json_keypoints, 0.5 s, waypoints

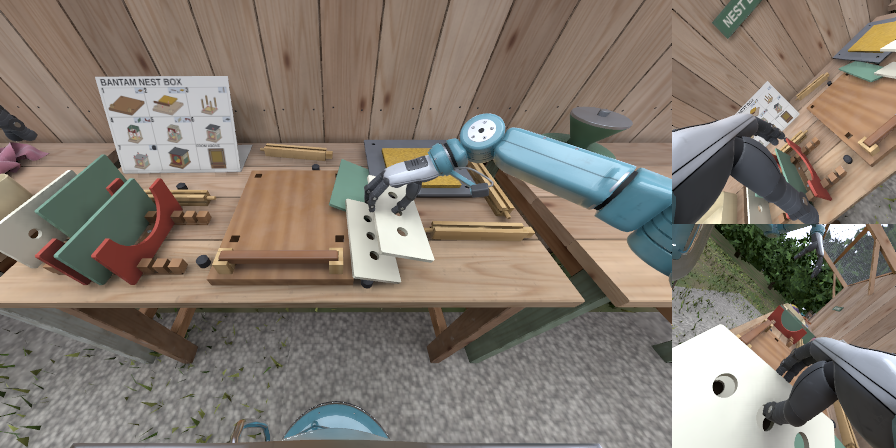R 534 -109 129, 1 28 -96, 1 96 28, 40, tips 15 19 124, 24 74 125, 7 74 125. L 372 399 358, 0 0 -100, -100 0 0, 96, tips 15 12 123, 23 -106 124, 6 -106 125. Base. Head 0 48. Camera 154 0 492, 67 0 -74, 0 -100 0
{"right": {"points": [532.3, -143.2, 243.8, 533.2, -138.2, 120.2, 534.0, -80.5, 137.2], "thumb": [15.1, 18.8, 124.4], "index": [24.4, 73.7, 125.3], "middle": [6.9, 74.2, 125.4]}, "left": {"points": [372.5, 399.0, 478.2, 314.5, 399.0, 358.2, 430.5, 399.0, 358.2], "thumb": [15.1, 12.0, 123.1], "index": [23.3, -105.5, 124.3], "middle": [6.1, -106.2, 125.3]}, "base": [0.0, 0.0, 0.000], "head": [0.001, 0.838]}

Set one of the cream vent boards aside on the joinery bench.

{"right": {"points": [508.7, -218.2, 247.5, 504.2, -215.2, 125.5, 528.1, -177.8, 134.0], "thumb": [18.0, 40.8, 119.4], "index": [22.4, 63.7, 123.3], "middle": [6.4, 62.7, 122.3]}, "base": [0.2, -0.2, 0.000]}
